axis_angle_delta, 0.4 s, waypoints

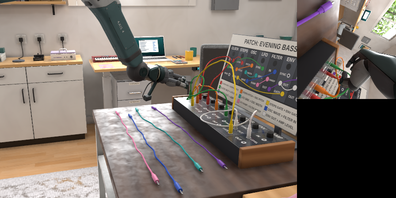R 806 -67 922, 71 -62 -32, 66 75 2, 8, tips 18 31 107, 18 63 108, 7 44 74. Camera -10 -821 1188, 61 75 -28, 78 -63 -1

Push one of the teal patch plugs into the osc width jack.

position: -3.9 3.2 3.0; rotation: 0.93 0.31 -0.18 15.8; gripper: 0.8; thumb: 0.0 -0.1 0.0; index: 0.0 0.0 0.0; middle: 0.0 0.0 0.0
